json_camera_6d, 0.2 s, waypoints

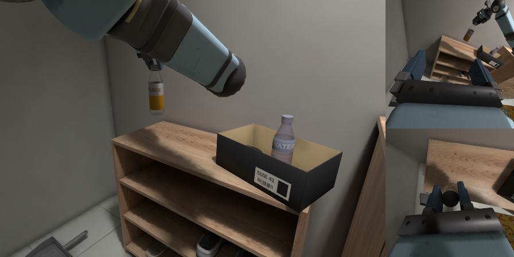R -146 -252 879, 16 57 81, 96 10 -26, 33. L -678 -136 556, 58 -20 79, 81 2 -59, 94. Camera 408, 1 -94 -34
{"right": {"position": [-0.146, -0.252, 0.879], "rotation": [0.231, -0.816, 0.530, 0.960, 0.103, -0.259], "gripper": 0.033}, "left": {"position": [-0.678, -0.136, 0.556], "rotation": [-0.102, -0.979, -0.175, 0.806, 0.021, -0.592], "gripper": 0.094}}

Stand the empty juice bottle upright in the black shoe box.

{"right": {"position": [-0.104, -0.254, 0.846], "rotation": [0.276, -0.810, 0.517, 0.942, 0.122, -0.311], "gripper": 0.031}, "left": {"position": [-0.678, -0.136, 0.556], "rotation": [-0.102, -0.979, -0.175, 0.806, 0.022, -0.591], "gripper": 0.094}}
